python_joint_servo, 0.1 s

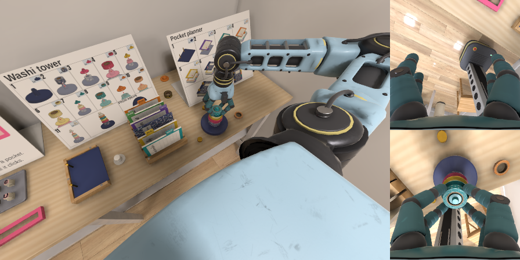R joints 72 95 -79 134 -94 84 -19, 330 -345 109, 0 0 -100, -53 -85 0, 25, tips 19 -20 130, 19 21 130, -19 20 131, -19 -20 131. L joints 111 111 -84 130 -79 115 -49, 267 433 249, -1 0 -100, 34 -94 -1, 112, tips 19 66 131, 19 -66 131, -19 -66 131, -19 66 131. Torso joints 671. Base. Head -40 59. Camera 104 -44 556, 40 -33 -85, -64 -77 0
right.servo_j([1.257, 1.662, -1.379, 2.330, -1.635, 1.461, -0.334])
right.gripper.move(0.025)
right.move_thumb(0.019, -0.020, 0.130)
right.move_index(0.019, 0.021, 0.130)
right.move_middle(-0.019, 0.020, 0.131)
right.move_ring(-0.019, -0.020, 0.131)
left.servo_j([1.942, 1.938, -1.460, 2.262, -1.374, 2.012, -0.862])
left.gripper.move(0.112)
left.move_thumb(0.019, 0.066, 0.131)
left.move_index(0.019, -0.066, 0.131)
left.move_middle(-0.019, -0.066, 0.131)
left.move_ring(-0.019, 0.066, 0.131)
torso.move(0.671)
base.move(0.000, 0.000, 0.000)
head.move(-0.698, 1.024)

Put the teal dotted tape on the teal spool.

right.servo_j([1.261, 1.660, -1.373, 2.328, -1.628, 1.467, -0.335])
right.gripper.move(0.040)
right.move_thumb(0.019, -0.027, 0.130)
right.move_index(0.019, 0.029, 0.130)
right.move_middle(-0.019, 0.028, 0.131)
right.move_ring(-0.019, -0.028, 0.131)
